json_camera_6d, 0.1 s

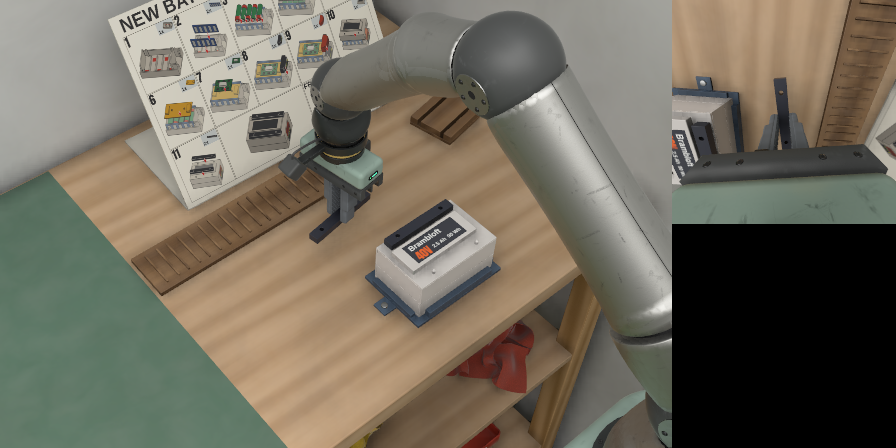R 6 -21 1351, 0 66 75, -75 -50 43, 15. Base. Camera 1065, 0 -66 -75
{"arm": {"position": [0.006, -0.021, 1.351], "rotation": [-0.661, 0.564, -0.495, -0.751, -0.498, 0.434], "gripper": 0.015}, "base": [0.000, 0.000, 0.000]}

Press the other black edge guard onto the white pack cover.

{"arm": {"position": [0.030, -0.034, 1.314], "rotation": [-0.679, 0.551, -0.484, -0.734, -0.512, 0.447], "gripper": 0.000}, "base": [0.000, 0.000, 0.000]}
